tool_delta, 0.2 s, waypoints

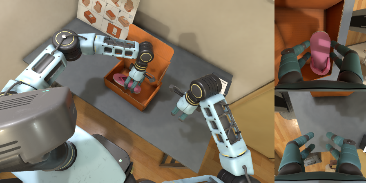R 247 603 212, 0 100 0, 59 0 81, 30, tips 19 -23 131, 19 23 131, -19 23 131, -19 -23 131. L 52 704 376, -16 96 -21, -58 -27 -77, 47, tips 19 32 131, 19 -32 131, -19 -35 131, -19 35 131. Base. Camera 1564, 9 90 44, 99 -11 0

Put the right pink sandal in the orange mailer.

R501500500500500500501t500501500i500500500m500501500r500500500 L500486552501501499485t500495499i500510499m500513498r500486498 B500500500
